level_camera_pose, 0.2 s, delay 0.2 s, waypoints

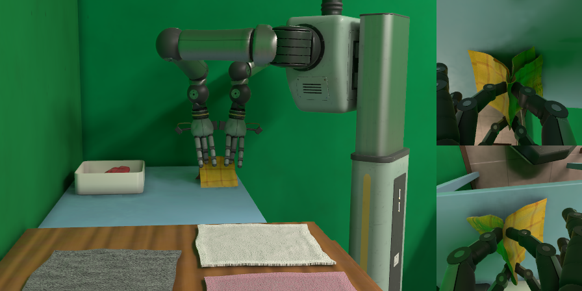R 46 343 1919, -13 99 -2, 9 -1 -100, 0, tips 0 -16 145, 23 78 145, 0 2 146, -23 78 145. L -43 341 1909, 12 99 2, -10 0 100, 0, tips 0 11 144, 23 -87 141, 0 -7 145, -23 -77 146. Base. Camera 425, 0 15 99, 100 0 0
R511586730487599498509499400000t500500500i500500500m500500500r500500500 L489585727512599502490500600000t500500500i500500500m500500500r500500500 B500500500

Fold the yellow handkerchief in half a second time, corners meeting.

R509578733487599498509500400000t500507498m500491496r500499500 L487577731512599501491500600000t500495498m500508497r500500499
